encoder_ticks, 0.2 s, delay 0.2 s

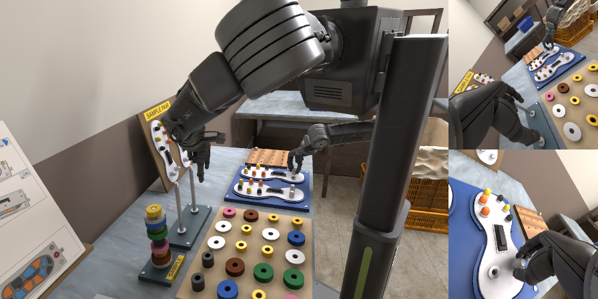R joints -35 19 -32 123 -39 -67 70, 240 -144 43, 0 1 -100, 92 -40 0, 15, tips 11 23 104, 20 51 106, 5 52 106, -9 36 47, -18 35 43. L joints 72 113 -105 133 108 -36 -59, 262 343 237, 0 0 -100, -54 84 0, 38, tips 13 -5 104, 12 -73 105, 5 -36 63, -9 -33 55, -18 -33 50. Torso joints 876. Base. Camera -195 779 572, 61 -69 -40, -76 -65 -3
1644,2265,1681,3447,1601,1286,2845,15,11,23,104,20,51,106,5,52,106,-9,36,47,-18,35,43,2872,3338,848,3561,3278,1638,1379,38,13,-5,104,12,-73,105,5,-36,63,-9,-33,55,-18,-33,50,876,0,0,2048

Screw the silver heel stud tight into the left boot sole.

1700,2483,1629,3474,1806,1463,2632,29,12,19,104,19,61,105,5,60,105,-9,35,50,-17,33,46,2872,3337,848,3561,3276,1639,1381,37,12,-4,104,12,-74,105,5,-36,63,-9,-33,55,-18,-33,50,876,0,0,2048
